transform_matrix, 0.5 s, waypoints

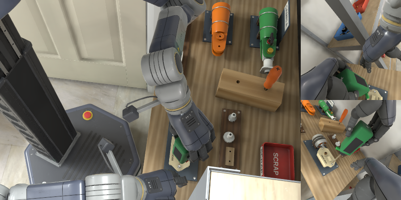R 419 -108 999, 0 0 -100, 70 71 0, 96, tips 15 -12 123, 24 105 124, 6 106 125, -10 40 66, -21 39 60. L 438 -3 1071, 0 1 -100, -91 42 1, 36, tips 15 -23 124, 21 -74 126, 4 -75 126, -12 -67 122, -28 -69 109. Base. Camera 484 -277 1935, -18 36 -91, 89 46 1
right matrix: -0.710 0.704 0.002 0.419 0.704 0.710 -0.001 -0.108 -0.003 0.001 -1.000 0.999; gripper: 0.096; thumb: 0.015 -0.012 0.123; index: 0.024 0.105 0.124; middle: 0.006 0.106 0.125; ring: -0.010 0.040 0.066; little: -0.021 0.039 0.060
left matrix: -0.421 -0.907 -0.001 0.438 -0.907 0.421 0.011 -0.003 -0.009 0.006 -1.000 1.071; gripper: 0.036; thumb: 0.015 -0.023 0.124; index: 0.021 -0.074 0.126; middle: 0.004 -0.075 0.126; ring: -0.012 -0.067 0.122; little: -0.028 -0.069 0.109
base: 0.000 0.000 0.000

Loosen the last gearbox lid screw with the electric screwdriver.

right matrix: -0.710 0.704 0.001 0.419 0.704 0.710 -0.001 -0.108 -0.002 0.000 -1.000 0.998; index: 0.024 0.106 0.124; middle: 0.005 0.106 0.125
left matrix: -0.421 -0.907 -0.001 0.440 -0.907 0.421 0.010 -0.005 -0.009 0.005 -1.000 1.067; gripper: 0.021; thumb: 0.018 -0.052 0.114; index: 0.020 -0.054 0.120; middle: 0.004 -0.064 0.123
